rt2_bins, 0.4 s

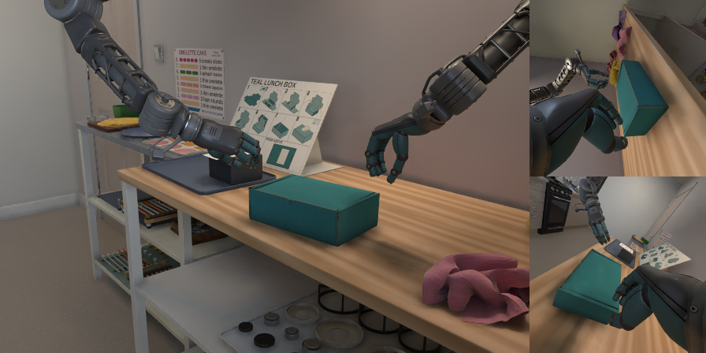R -140 -195 992, 7 13 -99, 72 68 14, 25, tips 15 27 125, 21 66 125, 4 67 125, -12 67 122. L -36 102 980, 64 -42 -64, 45 88 -14, 24, tips 15 -27 125, 21 -66 126, 4 -66 126, -12 -67 122. Base. Camera -1119 -41 1250, 96 9 -27, 9 -100 0

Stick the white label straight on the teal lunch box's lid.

0 144 128 129 109 137 114 190 128 128 128 128 128 128 128 128 128 128 128 128 170 166 124 165 65 49 190 128 128 128 128 128 128 128 128 128 128 128 128 128 128 128
